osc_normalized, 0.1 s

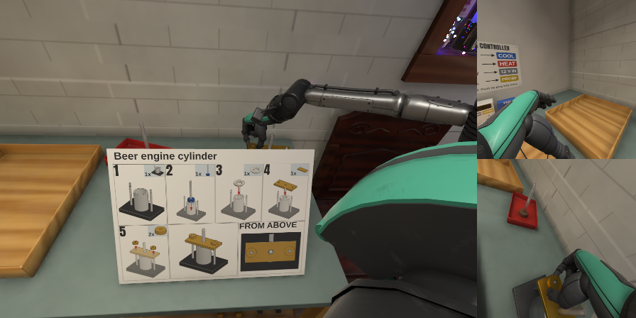R 473 -466 141, -2 0 -100, 100 -1 -2, 12, tips 15 27 125, 15 65 125, 6 44 65, -10 42 59, -22 41 53. L 485 249 204, 61 -41 -67, -78 -48 -41, 96, tips 15 12 123, 21 -106 124, 4 -106 125, -13 -107 122, -28 -104 102. Base. Head -41 37. Camera 107 -57 555, 54 -53 -65, -65 -75 6

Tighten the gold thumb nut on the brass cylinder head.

[0.000, 0.000, 0.000, 0.000, 0.000, 0.000, 0.61, -0.013, -0.007, 0.000, 0.012, 0.007, 0.000, 0.000, 0.000, 0.007, 0.000, -0.006, 0.007, 0.000, 0.000, 0.000, 0.000, 0.000, 0.000, 0.000, 0.000, 0.000, -1.00, 0.000, 0.000, 0.000, 0.000, 0.000, 0.000, 0.000, 0.000, 0.000, 0.000, 0.000, 0.000, 0.000, 0.000, 0.000, 0.000, 0.000, 0.000, 0.000, 0.000]
